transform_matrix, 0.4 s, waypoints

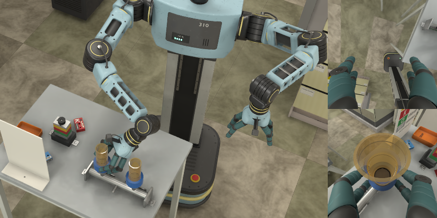R 611 -207 122, 33 -60 -73, -88 -48 0, 52, tips 20 -34 131, 19 34 131, -19 34 131, -19 -34 131. L 522 254 324, 0 0 -100, 0 -100 0, 112, tips 19 66 131, 19 -66 131, -19 -66 131, -19 66 131. Base. Camera 1599 90 1720, -62 -7 -78, -19 98 7
right matrix: 0.353 -0.876 0.329 0.611 -0.641 -0.483 -0.597 -0.207 0.682 0.000 -0.732 0.122; gripper: 0.052; thumb: 0.020 -0.034 0.131; index: 0.019 0.034 0.131; middle: -0.019 0.034 0.131; ring: -0.019 -0.034 0.131
left matrix: 1.000 0.001 -0.001 0.522 0.001 -1.000 -0.002 0.254 -0.001 0.002 -1.000 0.324; gripper: 0.112; thumb: 0.019 0.066 0.131; index: 0.019 -0.066 0.131; middle: -0.019 -0.066 0.131; ring: -0.019 0.066 0.131
base: 0.000 0.000 0.000

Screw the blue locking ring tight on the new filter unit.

right matrix: 0.648 -0.423 0.634 0.605 -0.308 -0.906 -0.290 -0.205 0.697 -0.007 -0.717 0.126; gripper: 0.063; thumb: 0.019 -0.040 0.131; index: 0.019 0.040 0.131; middle: -0.019 0.039 0.131; ring: -0.019 -0.038 0.131
left matrix: 1.000 0.001 0.000 0.522 0.001 -1.000 -0.002 0.254 0.000 0.002 -1.000 0.324
base: 0.000 0.000 0.001
